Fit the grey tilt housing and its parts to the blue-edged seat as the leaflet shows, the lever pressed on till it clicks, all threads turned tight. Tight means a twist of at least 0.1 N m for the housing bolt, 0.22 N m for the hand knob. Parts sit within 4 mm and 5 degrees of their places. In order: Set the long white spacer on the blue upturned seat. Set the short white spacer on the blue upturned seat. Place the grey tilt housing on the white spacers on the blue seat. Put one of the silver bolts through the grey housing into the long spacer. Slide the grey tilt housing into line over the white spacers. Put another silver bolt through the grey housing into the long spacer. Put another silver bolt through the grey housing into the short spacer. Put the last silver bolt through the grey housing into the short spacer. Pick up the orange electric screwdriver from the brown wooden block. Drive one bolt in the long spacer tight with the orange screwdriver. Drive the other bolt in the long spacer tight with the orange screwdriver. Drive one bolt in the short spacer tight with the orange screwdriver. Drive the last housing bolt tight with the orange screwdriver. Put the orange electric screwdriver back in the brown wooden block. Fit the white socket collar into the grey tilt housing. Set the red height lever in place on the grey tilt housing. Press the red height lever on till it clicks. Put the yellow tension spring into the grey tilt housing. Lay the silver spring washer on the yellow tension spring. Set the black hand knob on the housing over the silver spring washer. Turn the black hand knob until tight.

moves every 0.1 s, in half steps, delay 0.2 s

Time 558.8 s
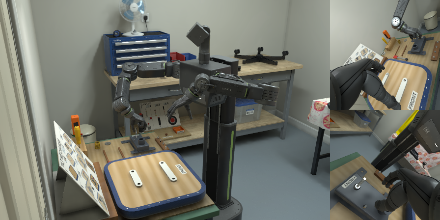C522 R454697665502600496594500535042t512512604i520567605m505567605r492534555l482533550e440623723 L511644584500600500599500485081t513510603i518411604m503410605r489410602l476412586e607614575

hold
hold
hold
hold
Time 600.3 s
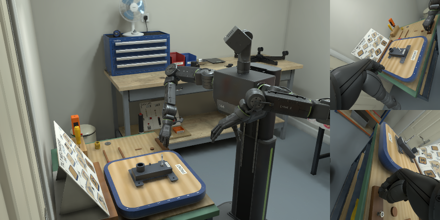C522 R495715649488599505484503401000t513534604i520542605m505541604r492535551l482534546e510628731 L554644526500600500599500485081t513510603i518411604m503410605r489410602l476412586e650613516

hold
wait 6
R500502500
R500504500
hold
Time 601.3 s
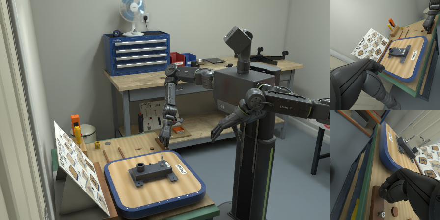C522 R495715649488599505484503401000t513534604i520542605m505541604r492535551l482534546e510628731 L554644526500600500599500485081t513510603i518411604m503410605r489410602l476412586e650613516

R502504501
hold
hold
hold
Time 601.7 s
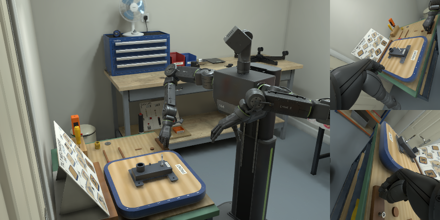C522 R495716649488599505484503401000t513534604i520542605m505541604r492535551l482534546e509629730 L554644526500600500599500485081t513510603i518411604m503410605r489410602l476412586e650613516

hold
Rt500499500i500503500m501503500r500500501
Rt500493501i501509501m501509501r500500502l500499502
Rt499489501i501513501m501514501l500499503
Ri500512500m500513501r500500502
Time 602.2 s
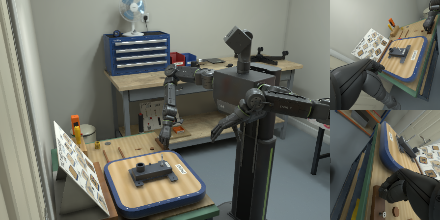C522 R495716649488599505484503401000t513534604i520543605m505542604r492535552l482534546e509629730 L554644526500600500599500485081t513510603i518411604m503410605r489410602l476412586e650613516

Ri499509499m500509500r500500502
Ri499503500m500503500l500500501
hold
Ri500499500m500499500r500499501
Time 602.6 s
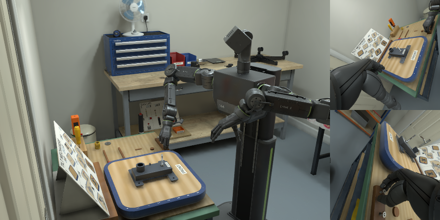C522 R495716649488599505484503401020t512524605i520556605m506556605r492534554l482533549e509629730 L554644526500600500599500485081t513510603i518411604m503410605r489410602l476412586e650613516

hold
hold
hold
R500498500500500498500
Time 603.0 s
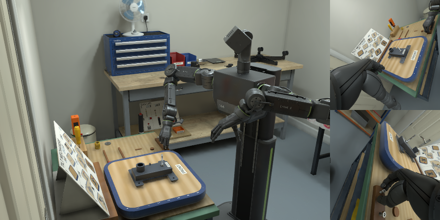C522 R495716649488599505484503401020t512523605i520556605m506556605r492534556l482533550e509629730 L554644526500600500599500485081t513510603i518411604m503410605r489410602l476412586e650613516

R500498500498500492500
R500496500495500487500
R498494500493500481500
R498492499491500482500
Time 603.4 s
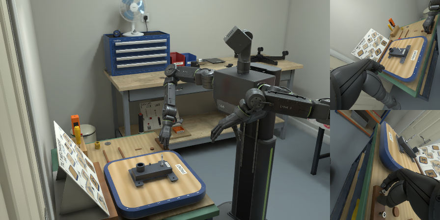C522 R495716649490599505484503401020t512523605i520556605m506556605r492533556l482533550e509629730 L554644526500600500599500485081t513510603i518411604m503410605r489410602l476412586e650613516

hold
R500496498496500493500
hold
hold
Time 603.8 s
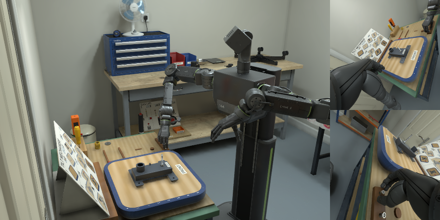C522 R495715649499600501485501401020t512523605i520556605m506556605r492533556l482533550e510628731 L554644526500600500599500485081t513510603i518411604m503410605r489410602l476412586e650613516

hold
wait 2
Rt500506500i500496500m500495500
hold
Rt500506500i500496500m500495500
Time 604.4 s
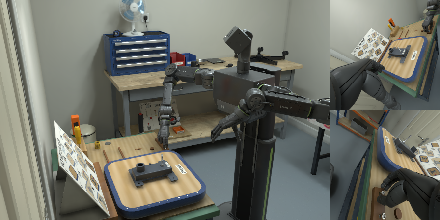C522 R495715649500600501485501401020t512523605i520556605m506556605r492533556l482533550e510628731 L554644526500600500599500485081t513510603i518411604m503410605r489410602l476412586e650613516

Rt500506500i500496500m500495500
Rt500506500i500496500m500495500
Rt500506500i500496500m500495500
Rt500501499i500495500m500500499
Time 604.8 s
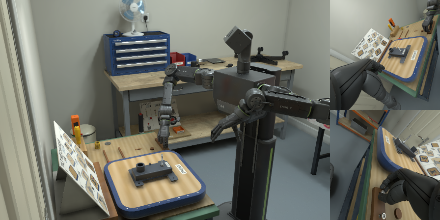C522 R495715649500600501485501401008t512530605i520550605m506550606r492533556l482533550e510628731 L554644526500600500599500485081t513510603i518411604m503410605r489410602l476412586e650613516

Rt500504499i500499500m500498499
Rt501509497i500498499m499496498r500500499l500500499
Ri500500499r500500498l501500498
Rt501508498i499499499r500500497
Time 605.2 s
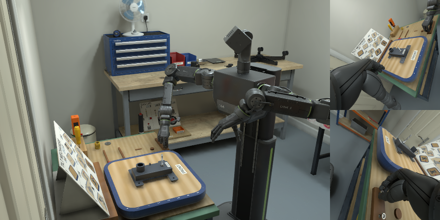C522 R495715649500600501485501401005t512531605i520548606m506549606r492533556l482533550e510628731 L554644526500600500599500485081t513510603i518411604m503410605r489410602l476412586e650613516

Rt500506498i499497499l501500498
hold
R502496500
R502492500r500501499l500501499
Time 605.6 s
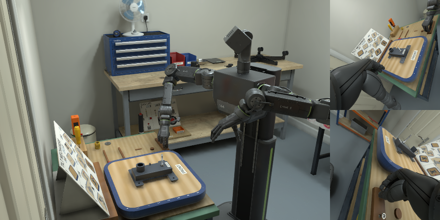C522 R495715649500600501485501401003t513533605i520549605m505548605r492533553l483533548e510628731 L554644526500600500599500485081t513510603i518411604m503410605r489410602l476412586e650613516

R500488500
R500488502
hold
R502496501
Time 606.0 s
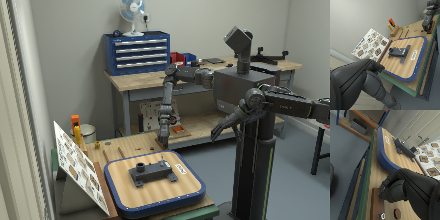C522 R495714648500600501485501401003t513533605i520549605m505548605r492534552l482534546e510628731 L554644526500600500599500485081t513510603i518411604m503410605r489410602l476412586e650613516

hold
hold
R502492500
R502484500
R501468498
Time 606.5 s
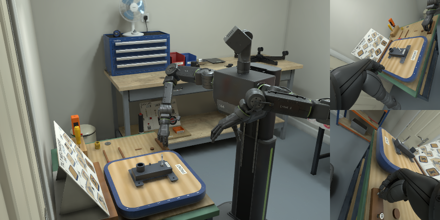C522 R495714649500600501485501401003t513533605i520549605m505548605r492534552l482534546e510628732 L554644526500600500599500485081t513510603i518411604m503410605r489410602l476412586e650613516

R500456492t498506498m501497499r499500499
R502444473
R500436449500500498500
R499432420499500496500
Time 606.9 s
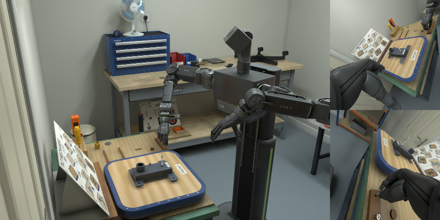C522 R495709648500600501485501401004t512533605i520549605m505548606r492534551l482534546e512627733 L554644526500600500599500485081t513510603i518411604m503410605r489410602l476412586e650613516

R498430398499500494500
R498430383499500494500
R499432377t501506499
R501432376497500497500
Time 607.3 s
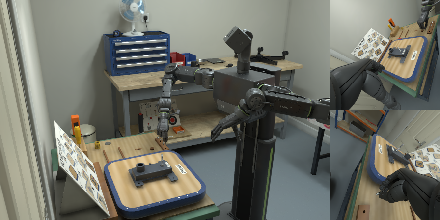C522 R494698635502600500485501401004t511533605i520549605m506548606r491534551l482534546e503627725 L554644526500600500599500485081t513510603i518411604m503410605r489410602l476412586e650613516

R503434376497500497500e428478390
R504434373497500497500
R506438373497500497500
R510446370
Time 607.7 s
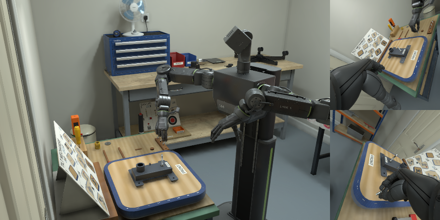C522 R494687614505600500485501401004t512532605i520549605m506548606r491534551l482534546e491624708 L554644526500600500599500485081t513510603i518411604m503410605r489410602l476412586e650613516

R516456369
R521466367499500502500e471480363
R527476366499500504500e482482356
R531484365499500506500
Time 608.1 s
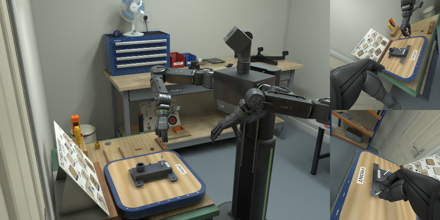C522 R495679593506600500485501401004t512532605i520549605m506548606r491534551l482534546e484620687 L554644526500600500599499485081t513510603i518411604m503410605r489410602l476412586e650613516

R533490364499500506500
R534498368498500509500
R532510379t502507498m499497499
R528536403498500507500e523524392
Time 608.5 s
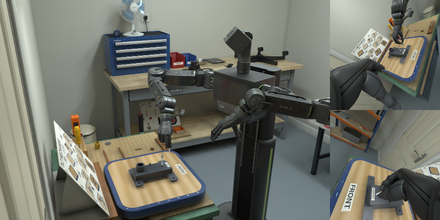C522 R499676571504600501485501401004t512532605i520549605m506548606r491534551l482534546e483619663 L554644526500600500599500485081t513510603i518411604m503410605r489410602l476412586e650614516

R520562429e522534414
R511588460499500504500
R504600483
R500588498
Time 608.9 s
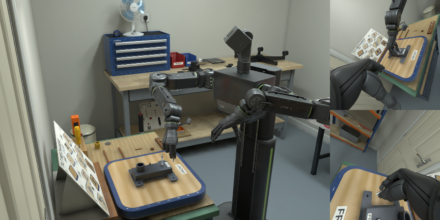C522 R503682554501600500485500401004t513533605i520549605m505548606r491534551l482534546e486623648 L554644526500600500599500485081t513510603i518411604m503410605r489410602l476412586e650613516

R499564502
R499536504t500506498i499496499
hold
hold
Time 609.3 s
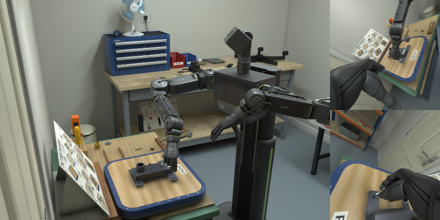C522 R503695553500600500485500401003t513533605i520549605m505548606r491534551l482534546e487630646 L554644526500600500599500485081t513510603i518411604m503410605r489410602l476412586e650613516

hold
hold
hold
hold
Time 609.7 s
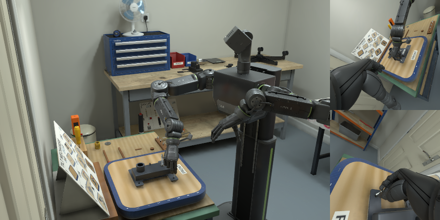C522 R503697553500600500485500401004t513533605i520549606m505548606r491534551l482534546e487631646 L554644526500600500599500485081t513510603i518411604m503410605r489410602l476412586e650613516

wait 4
R501498504t499506498
hold
hold
R499500506
R498502507
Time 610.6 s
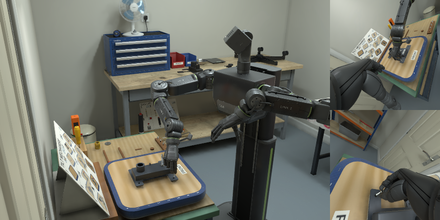C522 R503697553500600500485500401004t512533605i520548606m505548606r491534551l482534546e487631646 L554644526500600500599500485081t513510603i518411604m503410605r489410602l476412586e650613516

R498504507
R499504504
R499506502
R500508502
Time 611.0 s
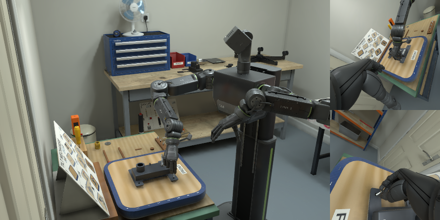C522 R503697553500600500485500401004t512533605i520548606m505548606r491534551l482534546e487631646 L554644526500600500599500485081t513510603i518411604m503410605r489410602l476412586e650613516

R500510502
R501512504
R501512504
R501510504
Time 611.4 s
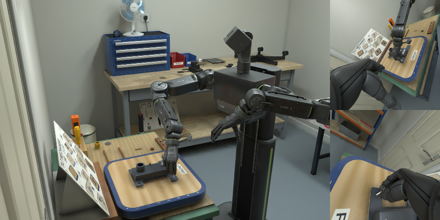C522 R503699553499600500485500401004t512533605i520548606m505548606r491534551l482534546e487632646 L554644526500600500599500485081t513510603i518411604m503410605r489410602l476412586e650613516

R500510502
R500510502
hold
hold
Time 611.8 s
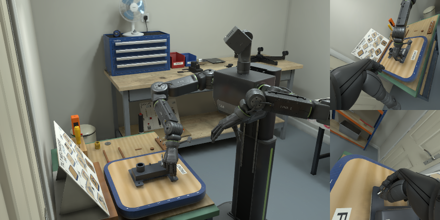C522 R503701553500600500485500401003t512533605i520548606m505548606r491534551l482534546e487633646 L554644526500600500599500485081t513510603i518411604m503410605r489410602l476412586e650613516

Rt501506498
hold
hold
R501498504
R501492504
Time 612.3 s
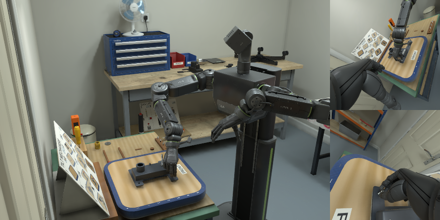C522 R503701553500600500485500401003t512533605i520548606m505548606r491534551l482534546e488634646 L554644526500600500599500485081t513510603i518411604m503410605r489410602l476412586e650613516

R501484504
R500478502e499482496
R500476502
R500480502
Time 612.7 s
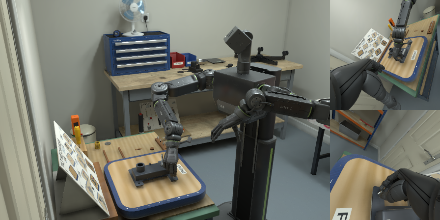C522 R503700553500600500485500401003t512533605i520548606m505548606r491534551l482534546e487633646 L554644526500600500599500485081t513510603i518411604m503410605r489410602l476412586e650613516

R501488504
hold
hold
hold
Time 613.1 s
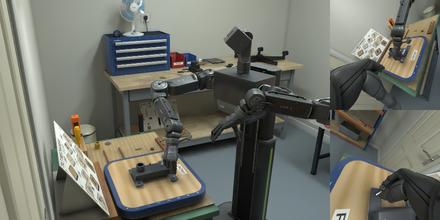C522 R503697553500600500485500401003t512533605i520548606m505548606r491534551l482534546e487631646 L554644526500600500599500485081t513510603i518411604m503410605r489410602l476412586e650613516

hold
hold
R500498502
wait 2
R503500503497500505500
R505500503494500508500
R505500503492500510500
R505500503492500510500
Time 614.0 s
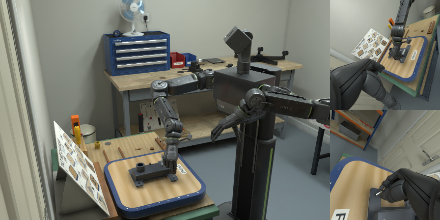C522 R503697553498600499485499401003t512533605i520548606m505548606r491534551l482534546e487631646 L554644526500600500599500485081t513510603i518411604m503410605r489410602l476412586e650613516

hold
R503502503
R500506502
R500508502
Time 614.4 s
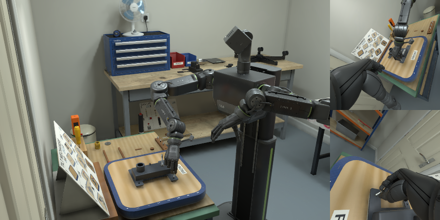C522 R504697553493600496485495401003t512533605i520548606m505548606r491534551l482534546e487632647 L554644526500600500599500485081t513510603i518411604m503410605r489410602l476412586e650613516

R500510502
R500510502
R501512504
R501512504
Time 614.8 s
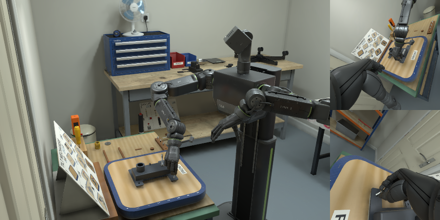C522 R504699553493600496485495401003t512533605i520548606m505548606r491534551l482534546e487633647 L554644526500600500599500485081t513510603i518411604m503410605r489410602l476412586e650613516

R501510504
R500510502
hold
hold
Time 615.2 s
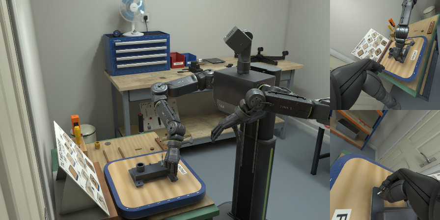C522 R504701553493600496485495401003t512533605i520548606m505548606r491534551l482534546e487635647 L554644526500600500599500485081t513510603i518411604m503410605r489410602l476412586e650613516

hold
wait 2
Rt501503499i500498499m500498499
Rt499500500i500499500m500499500
Rt500499500i500501500m500501500
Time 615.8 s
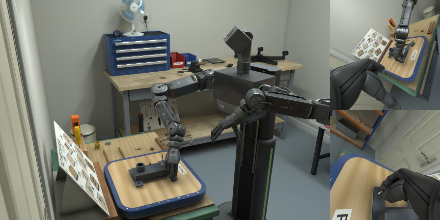C522 R504701553493600496485495401004t512532605i520548606m505548606r491534551l482534546e487635646 L554644526500600500599500485081t513510603i518411604m503410605r489410602l476412586e650613516

Rt500499500i500502500m500502500
Rt500498500i500503500m500503500
Rt500497500i500503500m500503500
Rt500492500i500507500m500507500r500500502l500500501
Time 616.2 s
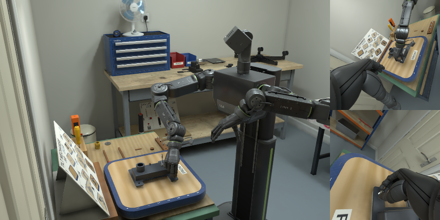C522 R504701553493600496485495401007t512530605i520550606m505550606r491534551l482534546e487635646 L554644526500600500599500485081t513510603i518411604m503410605r489410602l476412586e650613516

Rt500490500i500505500m500505499l500499502
hold
Rt500498500r500500502l500499502
hold
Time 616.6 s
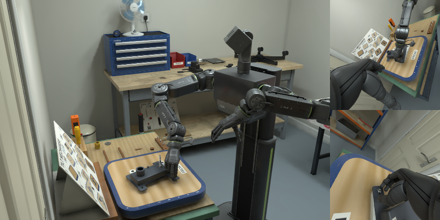C522 R503702553493600496485495401020t512523605i520556605m505556605r491534553l482533548e487635647 L554644526500600500599500485081t513510603i518411604m503410605r489410602l476412586e650613516

Rr500500502
Rl501500501
hold
hold
